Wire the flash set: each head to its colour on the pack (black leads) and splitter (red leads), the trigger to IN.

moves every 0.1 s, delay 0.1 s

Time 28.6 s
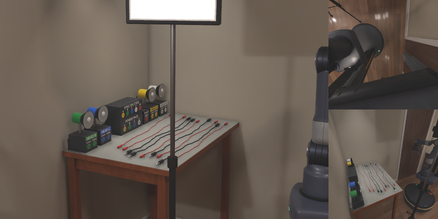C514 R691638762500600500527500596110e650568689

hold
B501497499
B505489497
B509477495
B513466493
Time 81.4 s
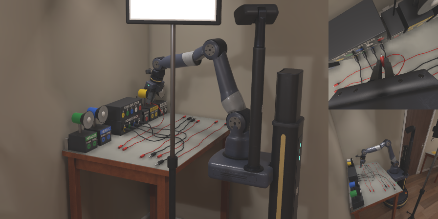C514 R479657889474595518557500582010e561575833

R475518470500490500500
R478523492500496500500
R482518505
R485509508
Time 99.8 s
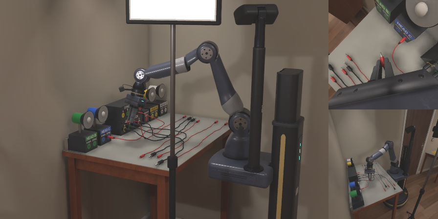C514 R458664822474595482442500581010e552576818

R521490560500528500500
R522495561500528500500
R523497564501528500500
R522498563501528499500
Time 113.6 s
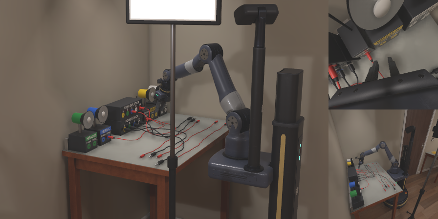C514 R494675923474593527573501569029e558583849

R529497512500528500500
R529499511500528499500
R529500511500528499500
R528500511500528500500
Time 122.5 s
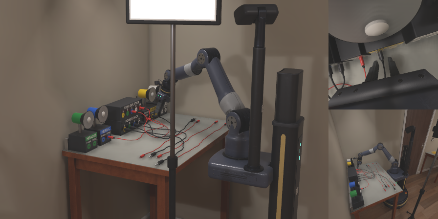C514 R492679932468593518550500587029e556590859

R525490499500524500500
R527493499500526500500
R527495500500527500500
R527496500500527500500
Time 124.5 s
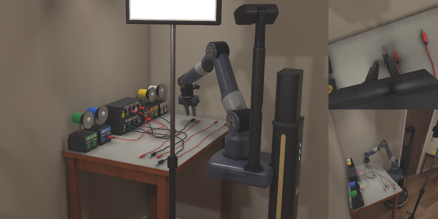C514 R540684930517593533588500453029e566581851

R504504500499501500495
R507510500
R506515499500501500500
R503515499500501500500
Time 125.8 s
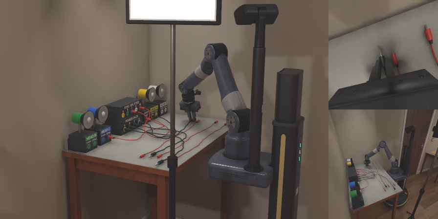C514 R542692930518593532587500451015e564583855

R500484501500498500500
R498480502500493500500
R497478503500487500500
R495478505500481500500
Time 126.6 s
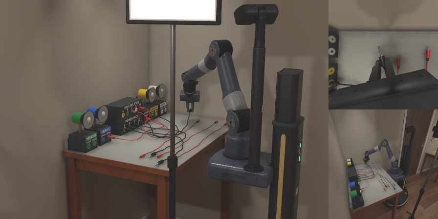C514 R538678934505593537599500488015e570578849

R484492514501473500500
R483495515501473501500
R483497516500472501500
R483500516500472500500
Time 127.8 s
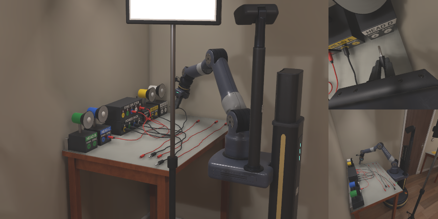C514 R517680952468593518550501587015e566592869

R489516505
R487510506501500500500
R487506506
R492502503
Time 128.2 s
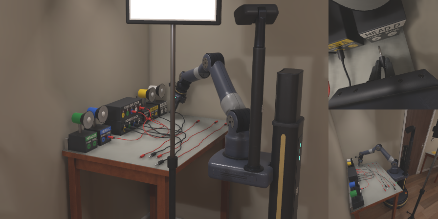C514 R512687954467593517546500589015e563598873

R498500501500500501500
hold
hold
R499499500
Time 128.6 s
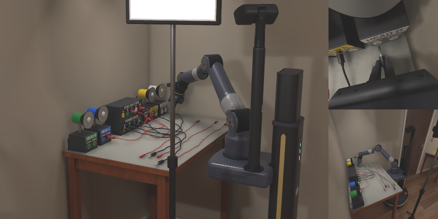C514 R510688955466593517545500589015e561600874

R496499501
R494500502
R493499503
R492498504
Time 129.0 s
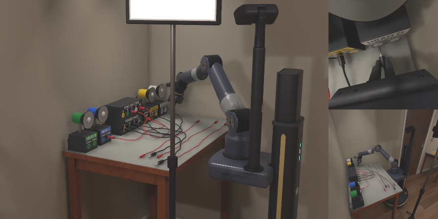C514 R508688956467593516546501589015e561601875

R491499504
R490500505
R490499505
R490499505
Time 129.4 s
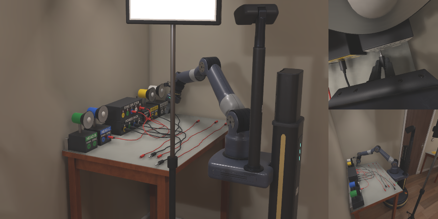C514 R504688958467593516545501589015e558604876

R489499506
R486500507
R487500507
hold
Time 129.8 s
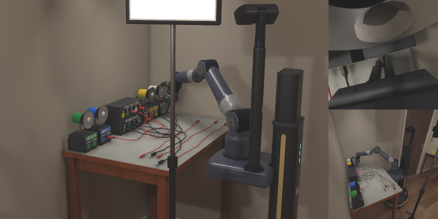C514 R501688959468593516546501589015e556608878

R491500505
R496500502
R502500500
R502500499
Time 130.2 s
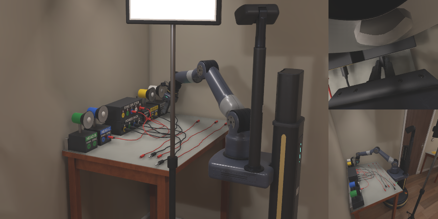C514 R501688959468593516546501589015e556608878

hold
R501499499
hold
R501499499500499500510
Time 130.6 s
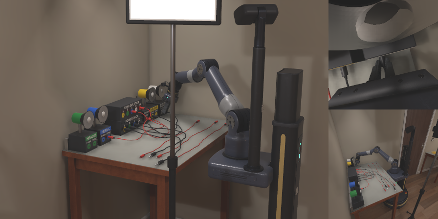C514 R501688959467593517546500589015e557606877

R501499499500499500507
hold
hold
R501498499500500500507
R501490498
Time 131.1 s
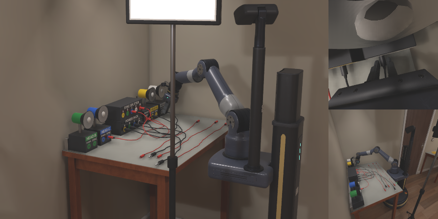C514 R501688959467593516545500589022e557607877

R500481495
R499471488500499500500
R499466480500497500500
R497464467500493500500
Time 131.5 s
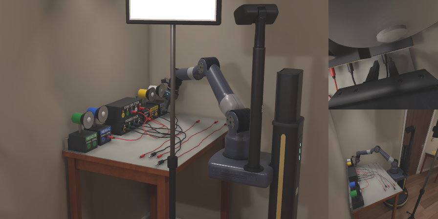C514 R501682958467593516545501589026e558603875

R495466455500489500500
R494470446501487499500
R493477442500485499500
R493482440500484499500
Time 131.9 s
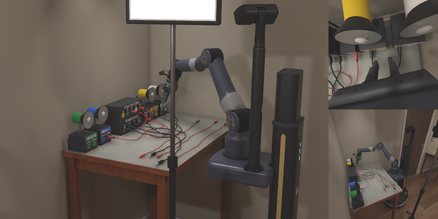C514 R499666939465593512531499595029e561589861

R493486440500485499500
R491489438500485499500
R491492438499484499500
R491493437499484499500
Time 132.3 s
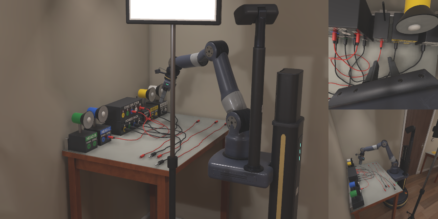C514 R495660913465593504508498600029e565578845

R492495438500485500500
R492496437500484500500
R492497439499484499500
R491499440499485499500
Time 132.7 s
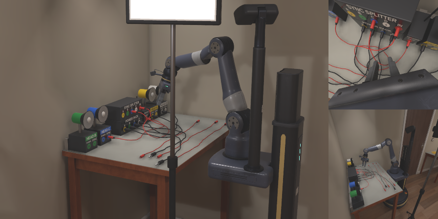C514 R492658888465594497487498599029e569573832

R491500437500485499500
R492500438500484499500
R492500438500484500500
R491502440499485500500
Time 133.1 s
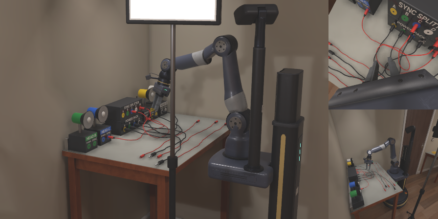C514 R487657857469594489461499592029e572570822

R491503438499485499500
R491504438500484499500
R492506440500484500500
R492508440499484500500
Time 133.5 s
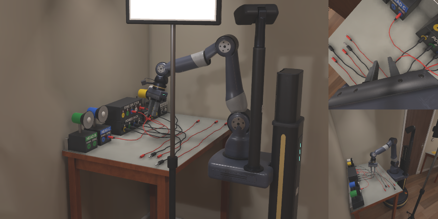C514 R483659830473595482441499581029e573569817

R492510440499485499500
R491512441500485499500
R491516442500485500500
R492522445499485500500
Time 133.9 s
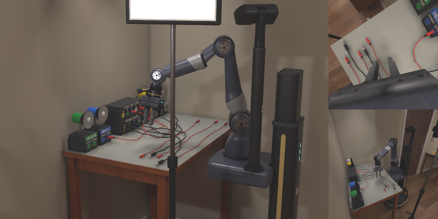C514 R479663804479595477424499565029e568570812

R493527449499485499500
R495530462500488499500
R496531474500491500500
R498528486499495500500
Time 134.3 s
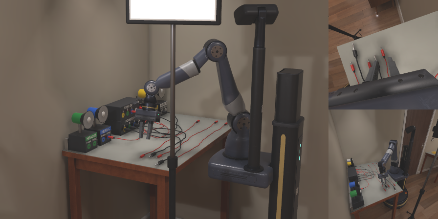C514 R477673784486595473413500549029e557574806

R499522494
R500511499
R501503501500500501500
R501499501
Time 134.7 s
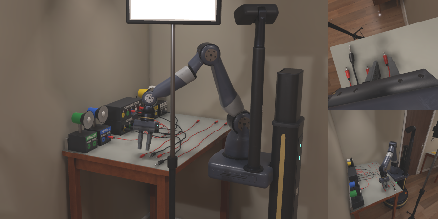C514 R475684778488595472410501543029e550577804

hold
hold
hold
R501500502
hold
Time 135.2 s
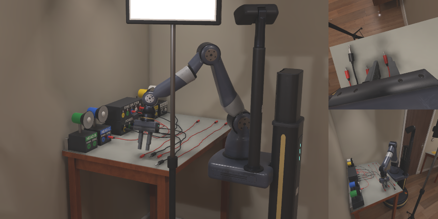C514 R476684778487595472410500543029e551577804

R501499502
hold
hold
hold
R498506500500501500491
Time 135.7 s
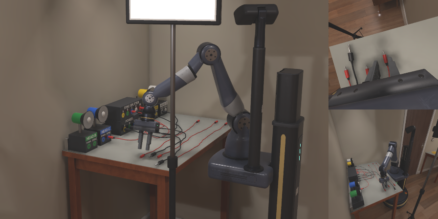C514 R476684778487595472410500543029e551577804

R496512500
R497515501500501500500
R499514501
R500512501500501500500
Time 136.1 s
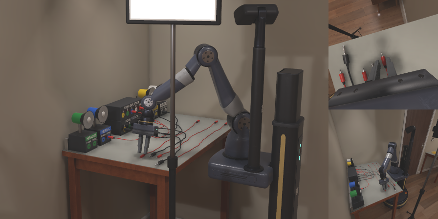C514 R474690778487595473410500544020e547579804

R501508500
R501504500
R501502501500500501481
hold
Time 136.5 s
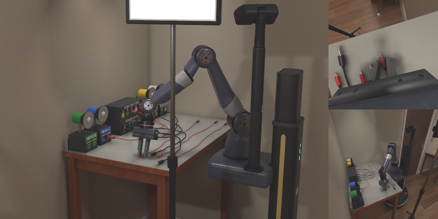C514 R474693778486595473411500545020e545580803

R499501501500500500500
hold
R499500501
R500493501
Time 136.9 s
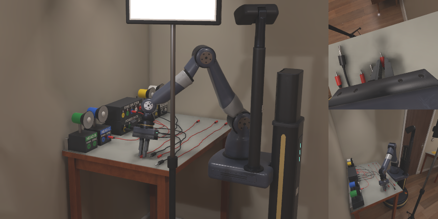C514 R474693778487595472411501545010e545580804

R500483502500502500500
R500472504500506500500
R499465508500511500500
R498459514500518500500
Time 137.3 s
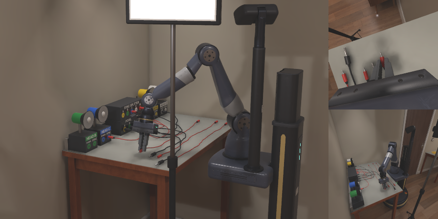C514 R474684779485595473414500550010e549578804

R497457521500523500500
R496460529500525500500
R495467535500525500500
R495474540500525500500
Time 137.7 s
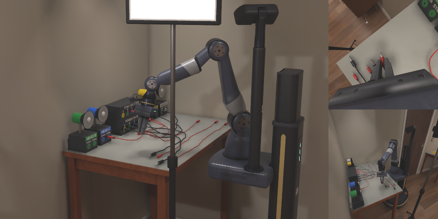C514 R472667790477595480436500577010e560573807

R494479545500526500500
R494486547500526500500
R494490549500526500500
R494494549501525500500
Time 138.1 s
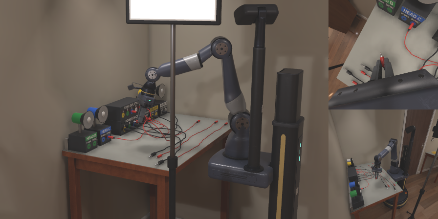C514 R469659810471595490471501596010e565571811

R494497549501525500500
R494498550500526500500
R494499551500526500500
R494501550501525500500
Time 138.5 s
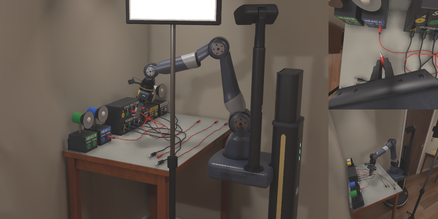C514 R466657832470595502510501600010e563572815

R493503550501524500500
R492506548500520500500
R490511544500514501500
R487518531501508501500
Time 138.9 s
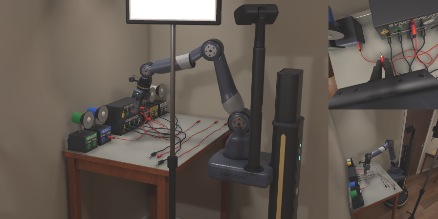C514 R463659853472595512541501591010e557575821

R484521516
R484516509
R487507507
R493501504
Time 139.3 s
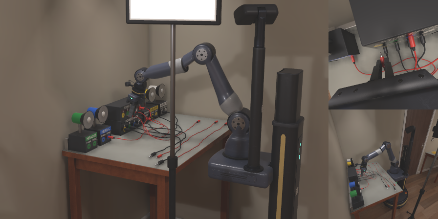C514 R456667861473595514545500589010e548580826

hold
hold
hold
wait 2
R502499499
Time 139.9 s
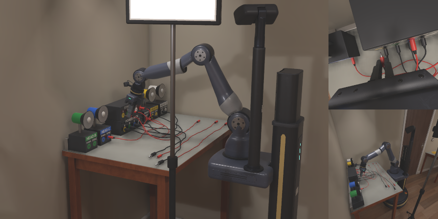C514 R455667861472595514545500589010e546581826

hold
hold
hold
R497499501
R494498503
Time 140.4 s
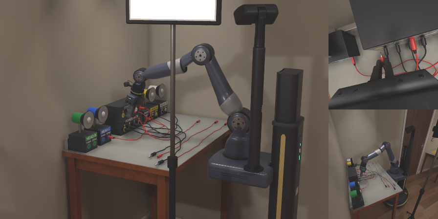C514 R455667861472595514545500589010e546581826

R494499504
R494499504
R493499505
R491499505
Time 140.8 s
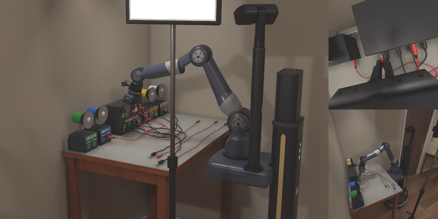C514 R452667863473595514545500589010e544582827

R488499507
R488500507
R489500506
hold
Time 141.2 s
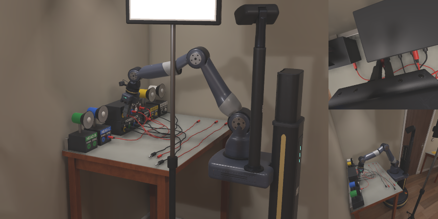C514 R450667864475596513545500589010e540585829

R497500502
R501500500
R502499499
hold
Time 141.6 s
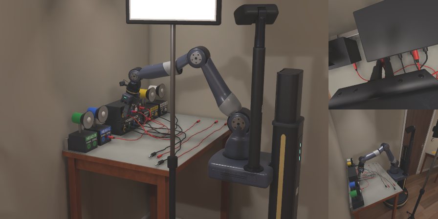C514 R449667864473595514545500589010e541584828

R502499500
hold
R502499500500500500510
R502499500500500500507
hold
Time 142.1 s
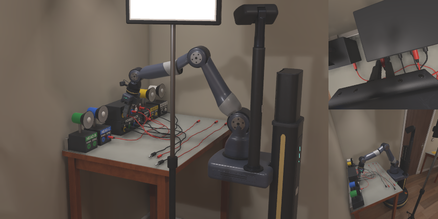C514 R450667864473595514545500589018e541584828

R501499500
R501498500500500500511
R505492502
R511485505
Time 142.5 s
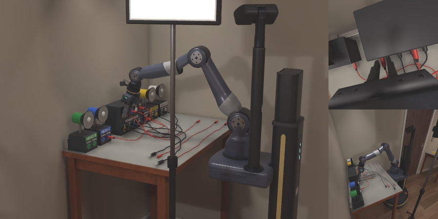C514 R450667864473595514545500589026e542584828

R523483512500502500500
R534485520500506500500
R544488527500513501500
R552490533501520501500
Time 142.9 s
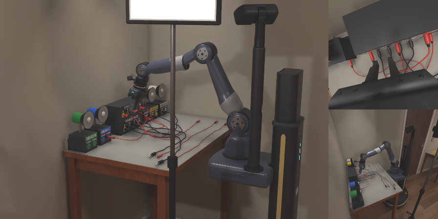C514 R461660870473595516551500586028e549579828

R555492536501524500500
R554495536501525500500
R555497537502526500500
R556498538502527499500
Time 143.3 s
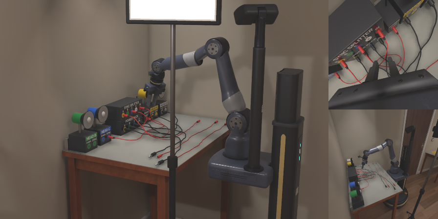C514 R485657886480595526578500562028e563574828

R555499537501527499500
R555501536501526500500
R556504536501526500500
R555506536502526500500
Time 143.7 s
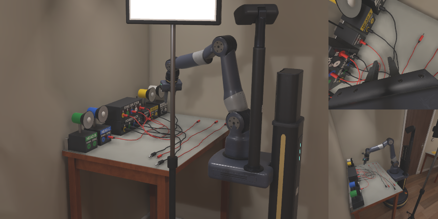C514 R509658902492594533596499526028e571571828

R555511536502527500500
R553516535501527500500
R549524532501526500500
R544531528502525500500
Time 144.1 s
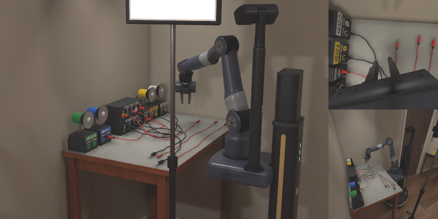C514 R533663917505594535599500486028e574572833

R534537521502522499500
R522537514501516499500
R511532507500509500500
R505524503500504500500
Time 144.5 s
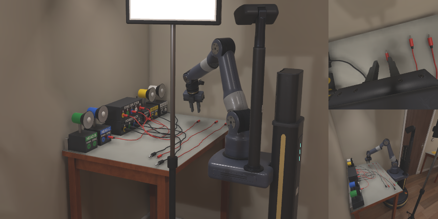C514 R547679926516593533591499458028e572576844

R501512500501501500500
hold
hold
hold
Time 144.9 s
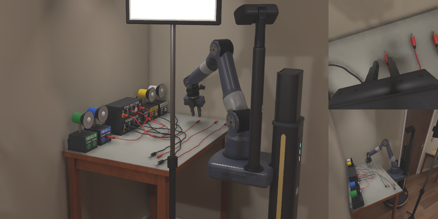C514 R547684926517593534590500456028e570578847

R500500500
hold
R500500500
R499500500
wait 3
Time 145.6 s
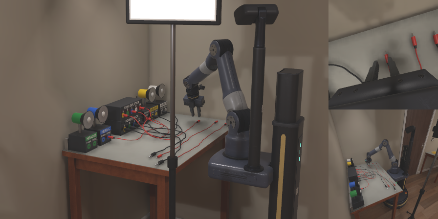C514 R547684926517593534590500456028e570578848

R505504499500501500491
R509510498500502500500
R508514498500502500500
R505516499
R503514500
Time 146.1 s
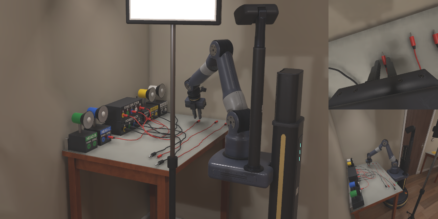C514 R549688925517593533589500454019e570578849

R501509500
R500504500
R500502499500501500481
hold
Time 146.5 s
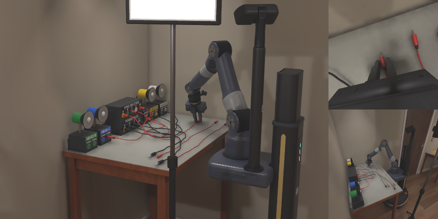C514 R550692925517593533589500454019e569580851

hold
hold
R500499500
R500492500500499501500
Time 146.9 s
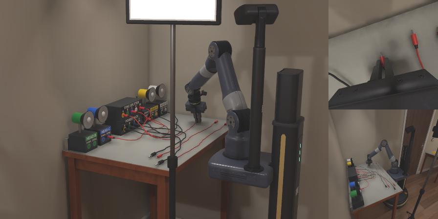C514 R550692925518593533588500453011e569580851

R499484501500498501500
R496477501500494500500
R492475502500489500500
R487476503500482500500
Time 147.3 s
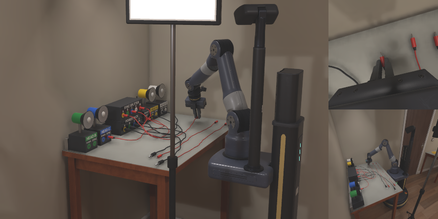C514 R548685926515593534592500460011e571578848

R483479505500477500500
R479481506500474500500
R477486506500474500500
R474490507500473500500
